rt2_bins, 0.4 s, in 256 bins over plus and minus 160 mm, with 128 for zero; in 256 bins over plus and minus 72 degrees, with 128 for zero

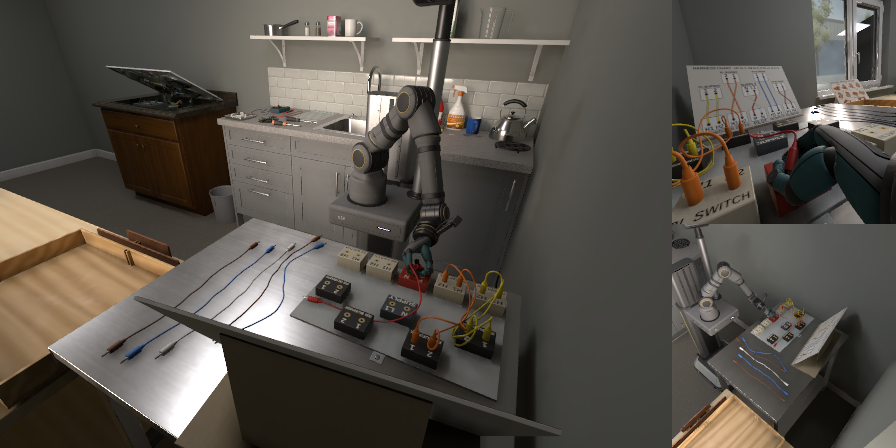R 451 309 131, 66 52 -55, 70 -69 19, 0, tips 21 37 90, 16 42 91, 5 38 54. Base. Camera 1099 415 621, -77 -40 -49, -47 88 1

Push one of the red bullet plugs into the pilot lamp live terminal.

0 136 126 138 128 128 128 255 128 127 128 127 129 128 128 128 128 128 128 128
